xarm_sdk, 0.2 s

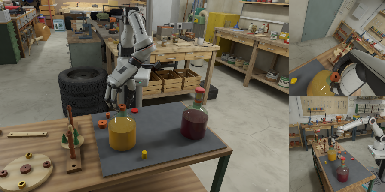R 789 101 231, 4 -1 -100, 64 -76 3, 37, tips 21 33 176, 34 91 178, 8 91 178, -14 61 79, -31 59 72. Base. Camera 1564 261 690, -89 -6 -46, -9 100 3
arm.set_servo_cartesian([789.4, 101.2, 231.4, 178.0, -1.2, 40.2])
arm.set_gripper_position(230)
arm.move_thumb(20.6, 32.9, 176.1)
arm.move_index(34.2, 90.7, 178.1)
arm.move_middle(8.2, 91.3, 177.5)
arm.move_ring(-14.2, 60.9, 79.5)
arm.move_little(-31.2, 59.3, 72.3)
base.move(0.0, 0.0, 0.0)

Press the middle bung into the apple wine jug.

arm.set_servo_cartesian([789.5, 101.2, 232.3, 178.0, -1.2, 40.2])
arm.set_gripper_position(232)
arm.move_thumb(21.6, 36.9, 176.1)
arm.move_index(34.2, 95.2, 178.1)
arm.move_middle(8.8, 95.4, 177.5)
arm.move_ring(-14.2, 57.9, 88.5)
arm.move_little(-30.2, 56.3, 79.3)
